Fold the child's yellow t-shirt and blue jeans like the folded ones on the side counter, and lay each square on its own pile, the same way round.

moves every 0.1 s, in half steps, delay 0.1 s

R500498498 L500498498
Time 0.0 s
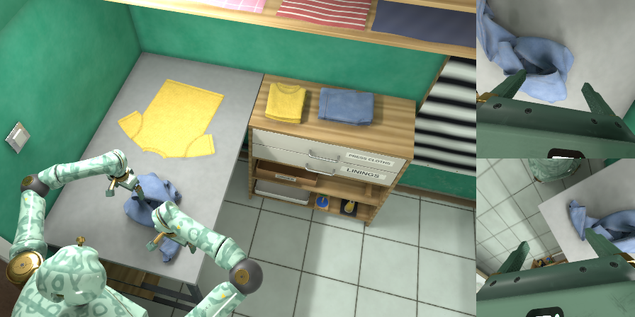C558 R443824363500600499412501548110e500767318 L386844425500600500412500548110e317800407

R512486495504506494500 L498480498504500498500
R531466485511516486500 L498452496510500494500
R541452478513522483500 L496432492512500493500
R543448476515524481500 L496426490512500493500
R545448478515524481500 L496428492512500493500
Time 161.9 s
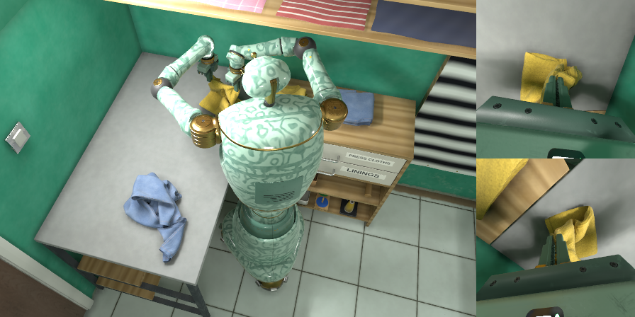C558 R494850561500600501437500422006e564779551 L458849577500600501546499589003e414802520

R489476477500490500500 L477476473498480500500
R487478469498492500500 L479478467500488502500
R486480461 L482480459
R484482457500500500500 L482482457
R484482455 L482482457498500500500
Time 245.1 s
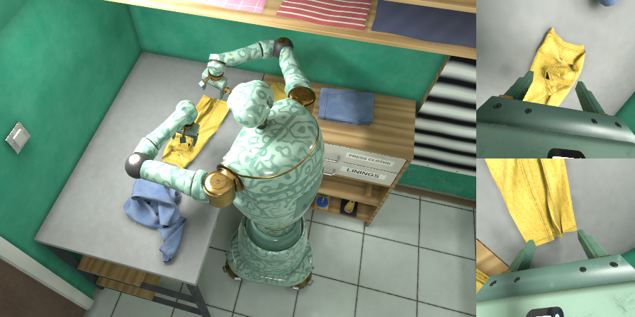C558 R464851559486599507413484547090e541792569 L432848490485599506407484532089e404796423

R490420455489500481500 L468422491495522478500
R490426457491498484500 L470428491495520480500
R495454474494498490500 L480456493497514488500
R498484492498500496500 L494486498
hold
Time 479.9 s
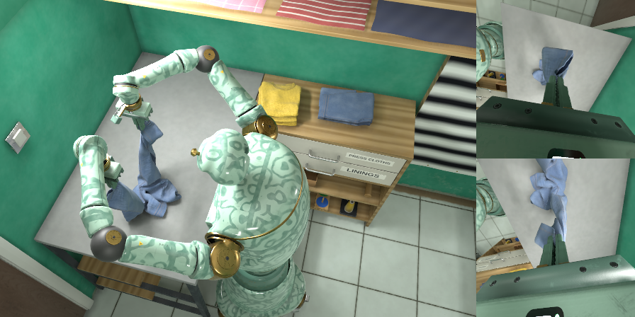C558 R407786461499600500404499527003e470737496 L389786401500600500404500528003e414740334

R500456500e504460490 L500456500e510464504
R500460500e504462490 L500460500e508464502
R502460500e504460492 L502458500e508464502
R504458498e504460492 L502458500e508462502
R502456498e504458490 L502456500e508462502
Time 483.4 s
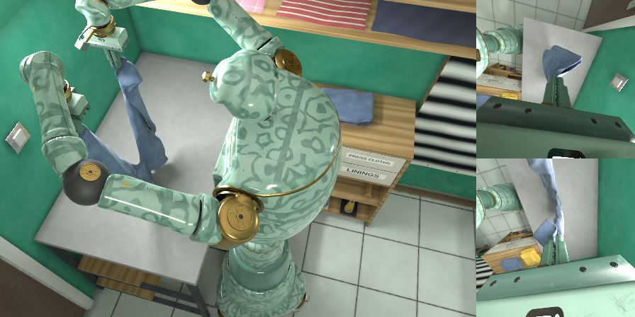C558 R406710462499600500404499527003e474662487 L389710401500600500404500528003e422670339

R502464498e498464498 L502464500e498466500
R502470498e498466500 L502470500e496468498
R502476500500500500500e498472502 L502476500e496474498
R502482500e498482500 L502484498e496482498
R500488500 L502490500e500490500
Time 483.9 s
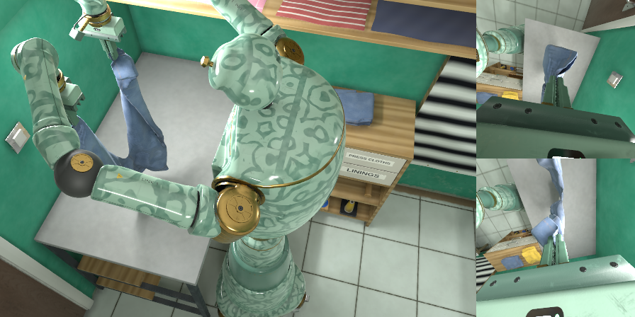C558 R406703461500600500404499527003e474654487 L389703401500600500404500528003e422663339

L502494500e498500504
Le500502502
hold
hold
hold
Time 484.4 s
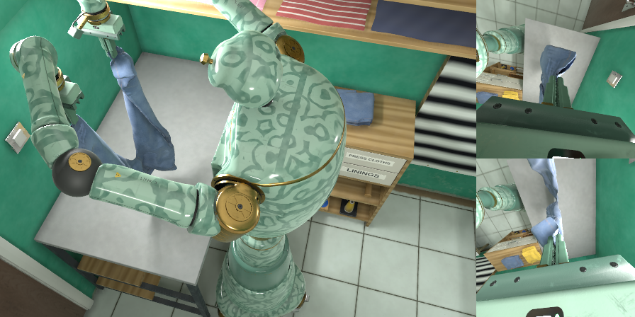C558 R406702462500600500404499527003e474654487 L389702401500600500404500528003e422663339

hold
hold
hold
hold
hold
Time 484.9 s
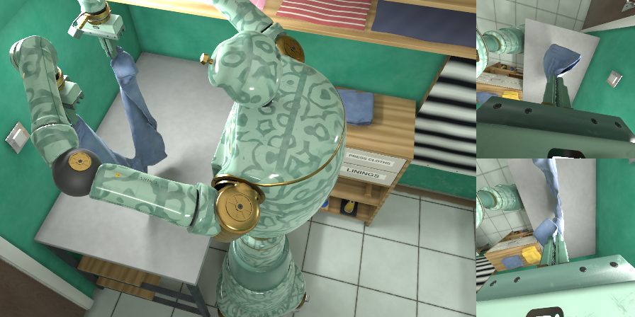C558 R406702462500600500404499527003e474654487 L389702401500600500404500528003e422663339

hold
hold
hold
hold
hold
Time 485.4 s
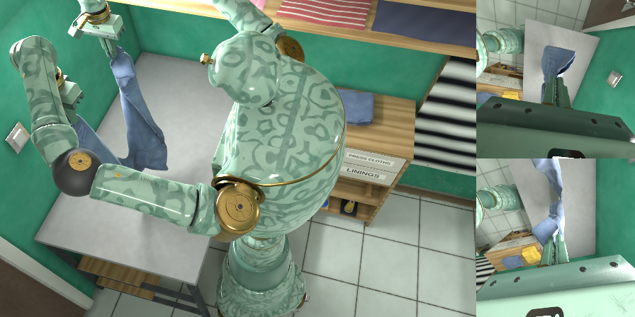C558 R406702461499600500404499527003e474654487 L389702401500600500404500528003e422663339

hold
hold
hold
hold
hold
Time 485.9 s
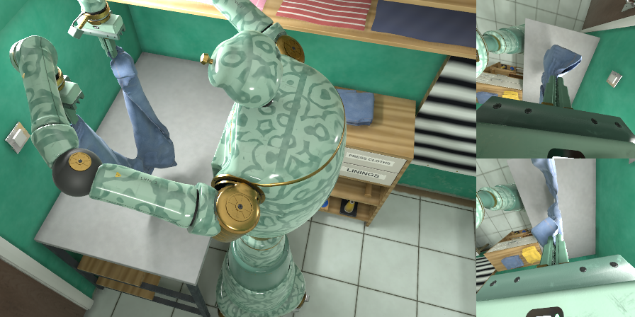C558 R406702462499600500404499527003e474654487 L389702401500600500404500528003e422663339

hold
hold
hold
hold
hold
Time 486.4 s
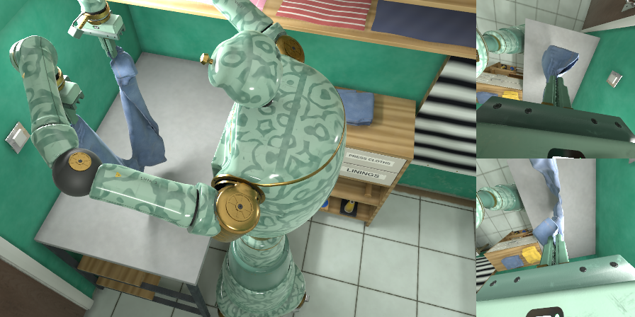C558 R406702462499600500404499527003e474654487 L389702401500600500404500528003e422663339

hold
hold
hold
hold
hold
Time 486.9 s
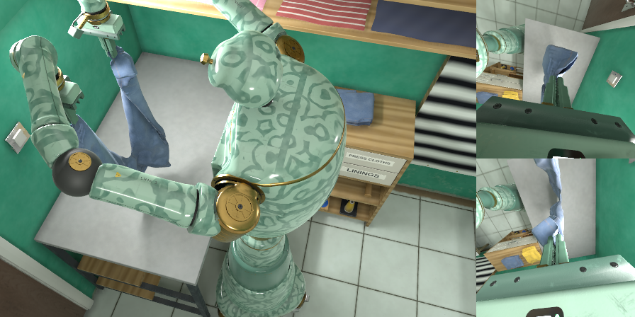C558 R406702461499600500404499527003e474654487 L389702401500600500404500528003e422663339

hold
hold
hold
hold
hold
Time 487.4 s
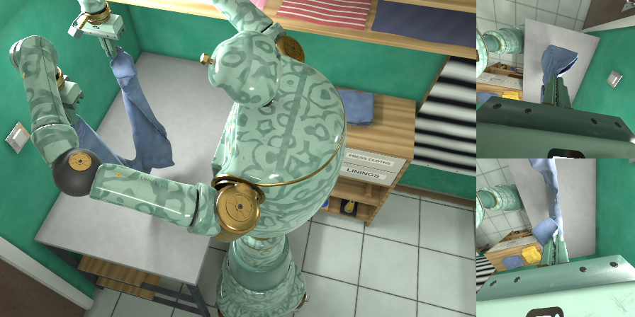C558 R406702461499600500404499527003e474654487 L389702401500600500404500528003e422663339

hold
hold
hold
hold
hold
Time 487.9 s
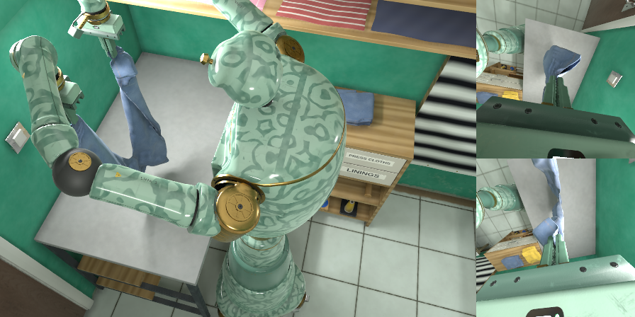C558 R406702462499600500404499527003e474654487 L389702401500600500404500528003e422663339

hold
hold
hold
hold
hold
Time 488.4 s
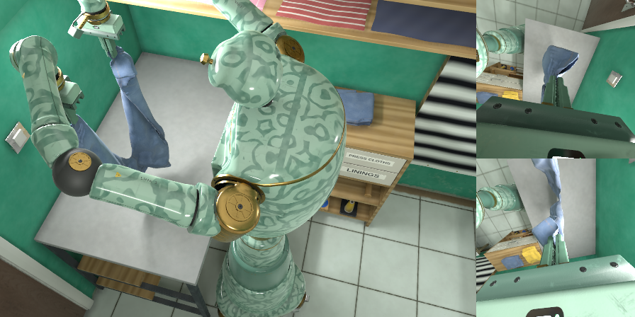C558 R406702461499600500404499527003e474654487 L389702401500600500404500528003e422663339

hold
hold
hold
hold
hold
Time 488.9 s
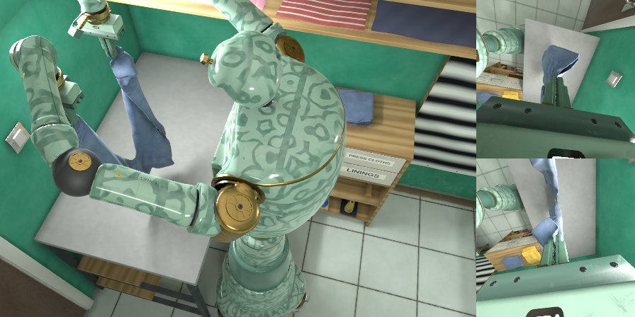C558 R406702462499600500404499527003e474654487 L389702401500600500404500528003e422663339

hold
hold
hold
hold
hold
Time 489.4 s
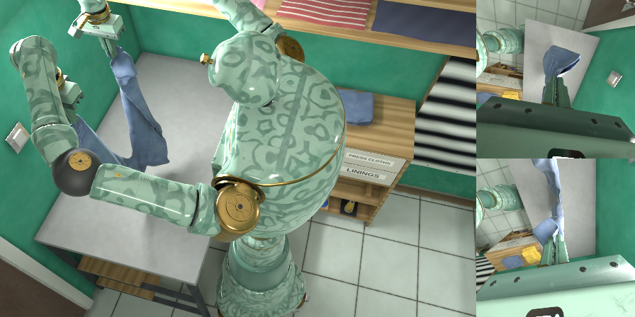C558 R406702462499600500404499527003e474654487 L389702401500600500404500528003e422663339

hold
hold
hold
hold
hold
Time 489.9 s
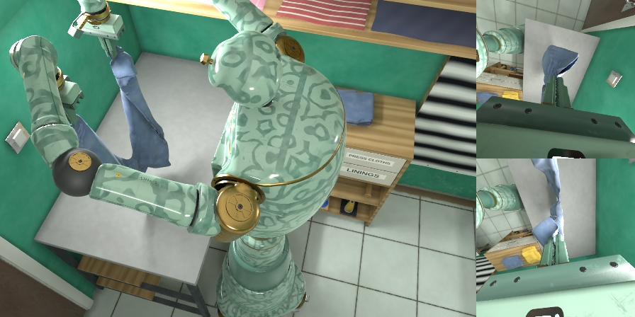C558 R406702461499600500404499527003e474654487 L389702401500600500404500528003e422663339

hold
hold
hold
hold
hold
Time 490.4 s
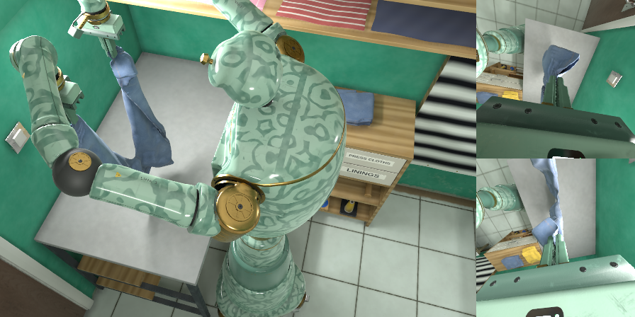C558 R406702462499600500404499527003e474654487 L389702401500600500404500528003e422663339

hold
hold
hold
hold
hold
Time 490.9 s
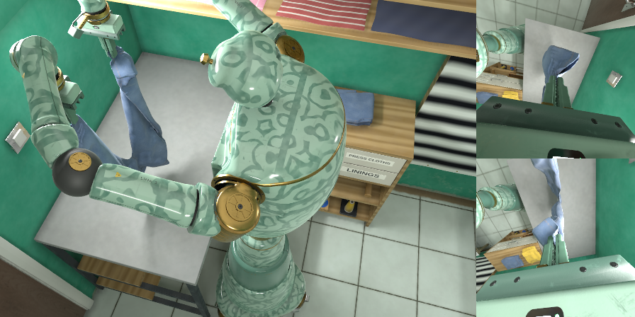C558 R406702461499600500404499527003e474654487 L389702401500600500404500528003e422663339

hold
hold
hold
hold
hold
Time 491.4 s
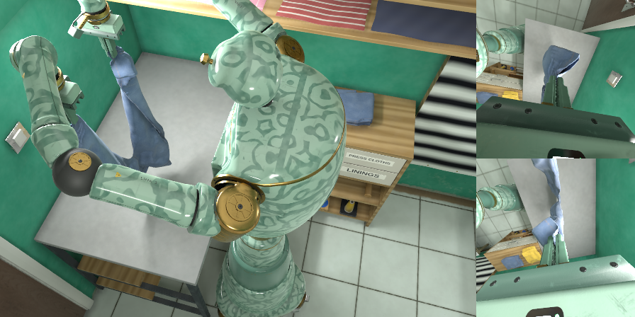C558 R406702462499600500404499527003e474654487 L389702401500600500404500528003e422663339

hold
hold
hold
hold
hold
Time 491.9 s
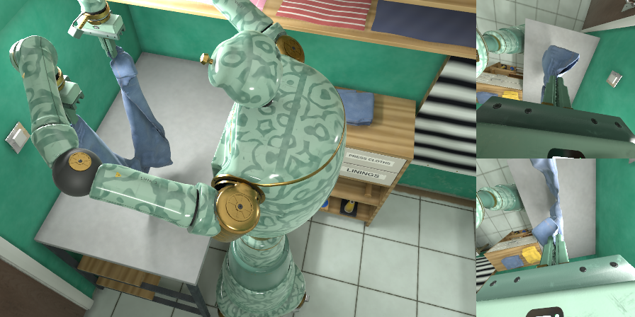C558 R406702461499600500404499527003e474654487 L389702401500600500404500528003e422663339

hold
hold
R506498502500486500500 L502496492500492500500
R510496504500470500500 L505496486500484500500
R512494505502464500500 L505496484500480500500
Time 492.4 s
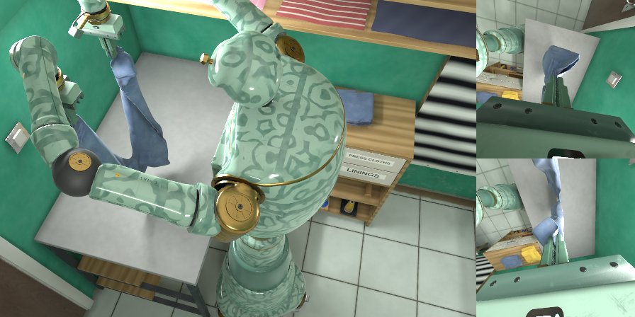C558 R407702462499600500402500520003e475654488 L389702400500600500403500524003e422662337

R512494503502464500500 L505496484500480500500
R512496503500464500500 L505496484500482500500
R510496504500464498500 L505494484500482500500
R510496504500464498500 L505494484500482500500
R510496504502464500500 L505496484500482500500
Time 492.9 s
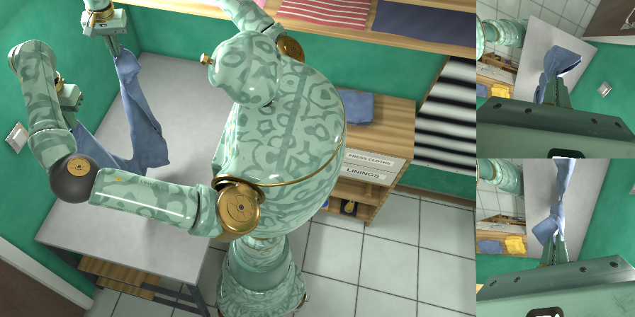C558 R409701463500600500401500486003e477653489 L390701396500600499400500506003e423660333

R512496505502464500500 L507496484500482500500
R512494505500464500500 L505494484502480500500
R510494504500464500500 L505496484500480500500
R510496504500466500500 L505496484500482500500
R510496504502466500500 L505496484500482500500
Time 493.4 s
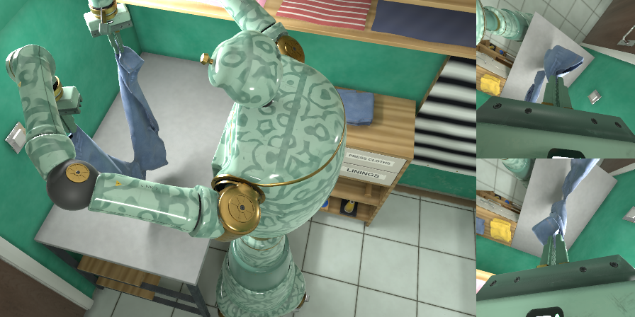C558 R412700464500600500412500453003e479652491 L391700392500600500401500489003e424658328

R510496504502464500500 L505496484500482500500
R512496505500464500500 L505496484500482500500
R512496505500464500500 L505494484500482500500
R510496504500464500500 L505494484500480500500
R510496504500466500500 L505496484500480500500
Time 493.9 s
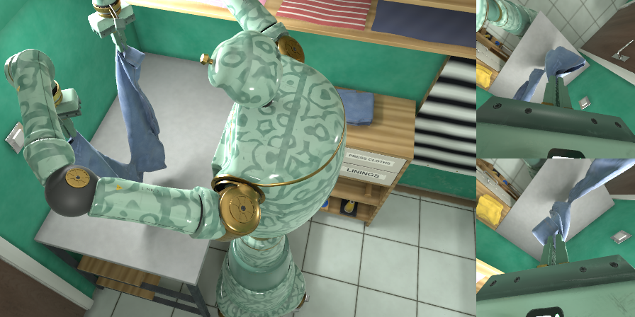C558 R414700466500600500432500427003e481652493 L392700388500600500404500472003e425655324

R510494504502466500500 L505496484500482500500
R510494504502466500500 L505496486500484500500
R508496502500480500500 L502496490500490500500
R504498500
R500498500500498500500
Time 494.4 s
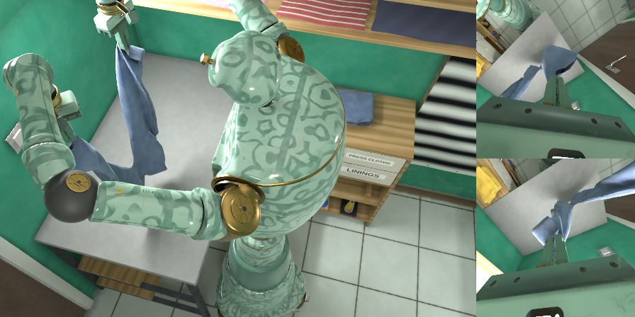C558 R416699467500600501453501412003e483651494 L392699385500600500409500459003e426654322

hold
hold
R502498498
hold
R504498500 L504498502
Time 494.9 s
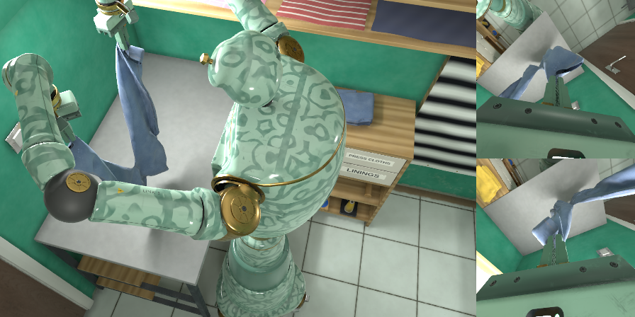C558 R416699467500600501453501412003e482651494 L392699385500600500409500459003e426654322

R504498500
hold
hold
hold
hold
